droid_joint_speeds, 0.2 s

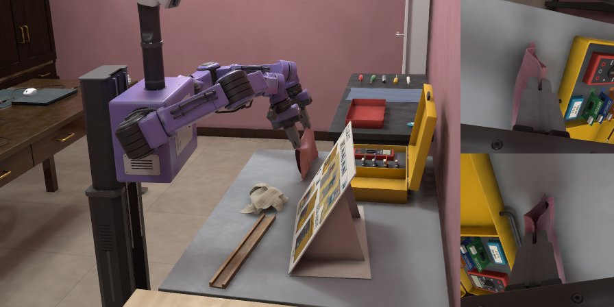R joints 114 -15 75 75 -56 -92 31, 461 176 125, 37 -3 -93, -93 9 -37, 2. L joints 72 90 115 119 -68 -91 -38, 480 390 125, 37 -3 -93, 93 -8 37, 2. Torso joints 640. Base. Camera 622 -1750 756, -19 93 -32, 98 18 -4

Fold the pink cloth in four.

[0.03, -0.10, -0.15, 0.41, -0.25, 0.22, 0.43, 0.97, -0.31, 0.55, -0.15, 0.47, -0.41, 0.78, -0.23, 1.00, 0.004, 0.000, 0.000, 0.00]
